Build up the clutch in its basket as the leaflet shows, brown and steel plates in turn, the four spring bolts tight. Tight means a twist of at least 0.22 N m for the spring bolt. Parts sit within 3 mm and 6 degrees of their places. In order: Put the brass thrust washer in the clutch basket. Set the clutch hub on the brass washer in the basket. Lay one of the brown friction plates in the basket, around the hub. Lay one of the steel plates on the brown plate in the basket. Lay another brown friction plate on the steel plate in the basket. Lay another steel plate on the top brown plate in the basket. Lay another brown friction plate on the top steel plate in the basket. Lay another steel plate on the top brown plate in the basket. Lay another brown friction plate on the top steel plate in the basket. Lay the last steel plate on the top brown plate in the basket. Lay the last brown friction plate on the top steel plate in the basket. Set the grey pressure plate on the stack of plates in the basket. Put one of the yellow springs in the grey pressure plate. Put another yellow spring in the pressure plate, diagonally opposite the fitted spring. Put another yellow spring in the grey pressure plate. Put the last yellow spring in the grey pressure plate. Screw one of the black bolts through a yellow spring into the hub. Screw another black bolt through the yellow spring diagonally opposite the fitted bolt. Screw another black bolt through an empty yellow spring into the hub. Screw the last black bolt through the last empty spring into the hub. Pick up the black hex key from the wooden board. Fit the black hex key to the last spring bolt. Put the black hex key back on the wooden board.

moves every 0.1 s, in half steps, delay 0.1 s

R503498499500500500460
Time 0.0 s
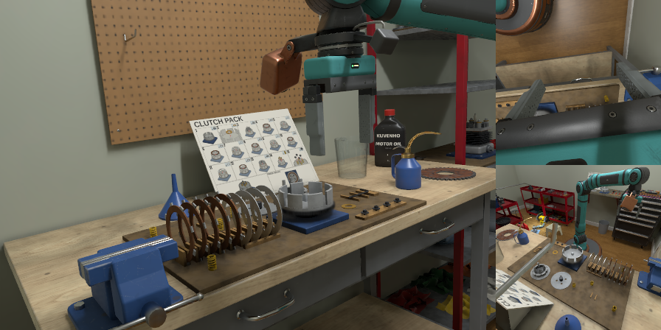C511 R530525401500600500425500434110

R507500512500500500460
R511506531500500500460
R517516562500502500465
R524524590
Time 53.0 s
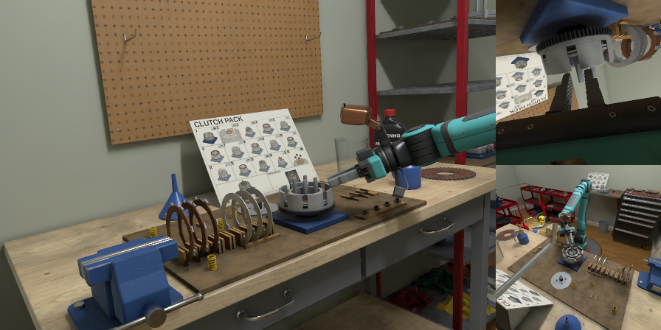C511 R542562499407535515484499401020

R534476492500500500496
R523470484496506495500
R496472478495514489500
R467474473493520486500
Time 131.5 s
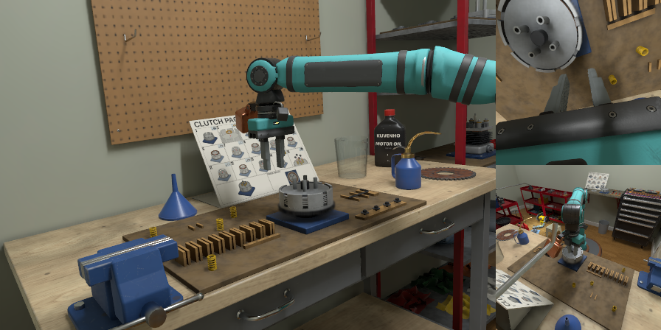C511 R507554510500600500413500451030

R389578541499518502500
R397578540500516500500
R419570532500514500500
R445556521
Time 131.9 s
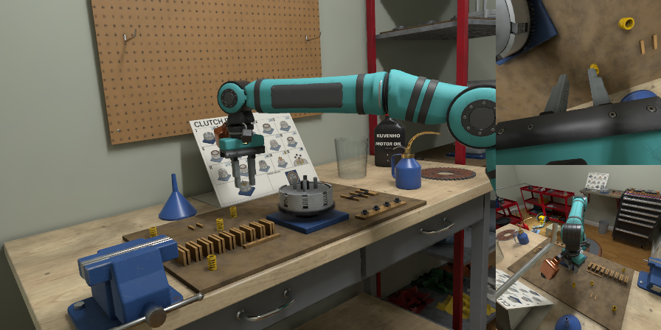C511 R486568518500600500408500461030

R472534510
R489514505
hold
hold
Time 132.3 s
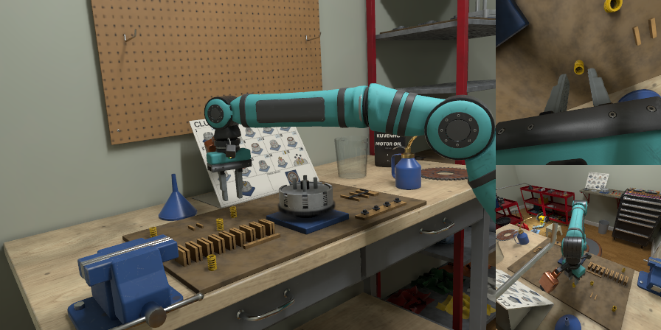C511 R480574520500600500407500464030

hold
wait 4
R504516498499502502500
R504532498
R504542498
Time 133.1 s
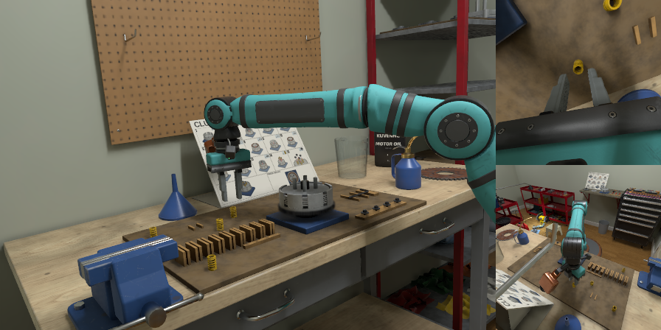C511 R480576520500600500407500464030

R504538498
R504528498
R503516499
hold
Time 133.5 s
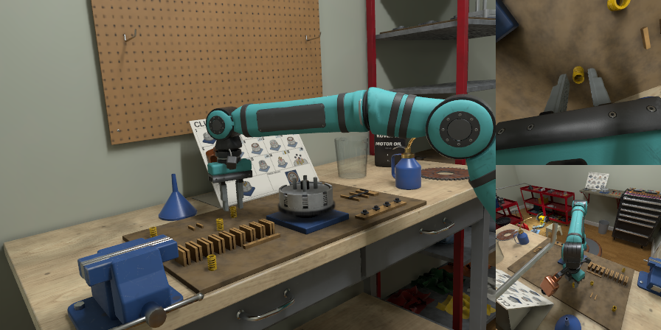C511 R480582520500600499407499464030

hold
R503498499
R503498499500500500470
hold
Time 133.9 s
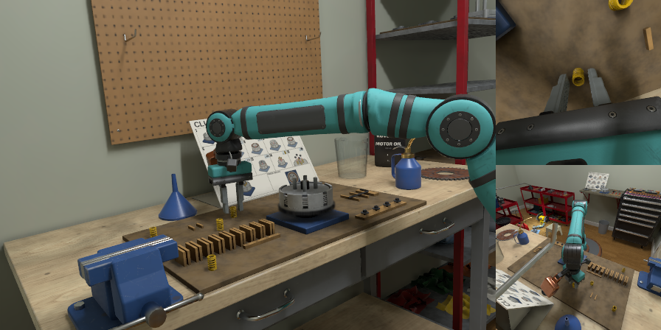C511 R480583520500600499407499464030

hold
hold
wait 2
R506478499502502501500
R515458496502504501500
